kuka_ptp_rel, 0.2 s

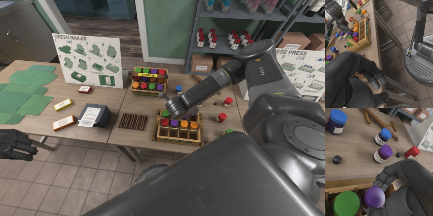R joints 82 51 -122 130 47 -102 162, 302 -297 888, 1 -3 -100, 29 -96 3, 34, tips 15 21 124, 24 70 125, 7 70 125, -10 43 56, -22 42 51. L joints 115 75 -122 105 -48 77 90, 334 320 1047, 0 0 -100, 33 94 0, 10, tips 15 -34 125, 24 -60 125, 6 -59 125, -10 -40 66, -21 -39 59. Torso joints 379. Base. Head -27 56. Camera 55 -32 1459, 50 -25 -83, -45 -89 0

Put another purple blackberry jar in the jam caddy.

R: PTP_REL {A1 -0.28, A2 -0.41, A3 -0.78, A4 -0.80, A5 -0.51, A6 0.84, A7 0.31}
R: GRIP(18.9)
L: PTP_REL {A1 -0.14, A2 -0.04, A3 -0.06, A4 -0.02, A5 -0.04, A6 -0.15, A7 -0.10}
L: GRIP(10.3)
SET_torso({t1 1.1})
